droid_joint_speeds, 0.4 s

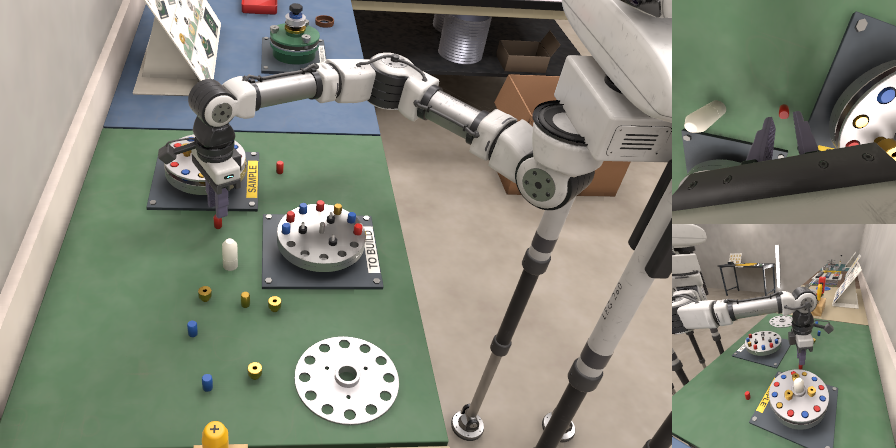R joints 48 95 -87 79 94 -94 2, 830 -91 914, 0 0 -100, 47 -88 0, 27. Torso joints 595. Base. Camera 743 895 1729, -11 -75 -65, -99 7 8

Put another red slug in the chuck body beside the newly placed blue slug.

[0.01, -0.09, -0.05, 0.03, -0.08, 0.06, 0.01, 0.76, 0.000, 0.000, 0.000, 0.000]
